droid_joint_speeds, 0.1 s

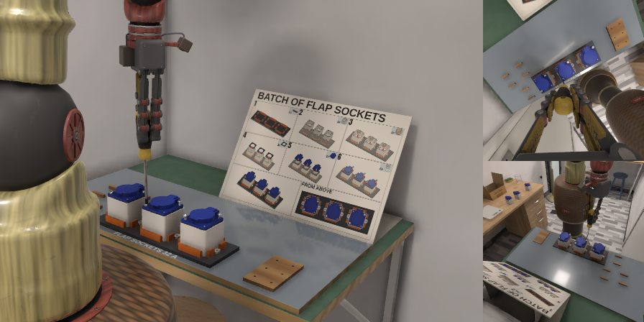R joints -30 8 30 92 0 50 -122, 505 275 250, 0 0 -100, -46 -89 0, 31. Torso joints 280. Camera -309 -507 559, 79 53 -31, 57 -82 5

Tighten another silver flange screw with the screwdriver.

[-0.01, -0.01, 0.00, 0.01, -0.01, 0.00, 2.01, 0.84, 0.000]
